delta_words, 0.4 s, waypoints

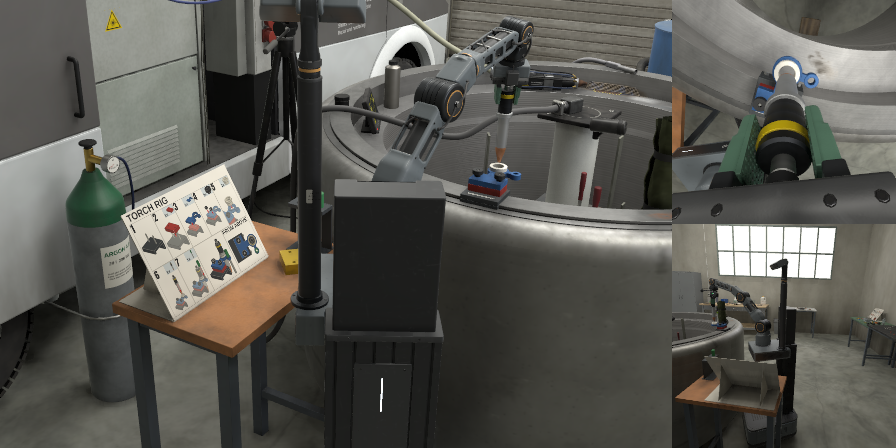R 475 638 2159, 0 99 14, 100 1 -1, 37. Base. Camera 1949, 1 43 90, 100 -1 0

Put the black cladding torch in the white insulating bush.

R left 1 down 90 tipaway 1 close 37 B500500500
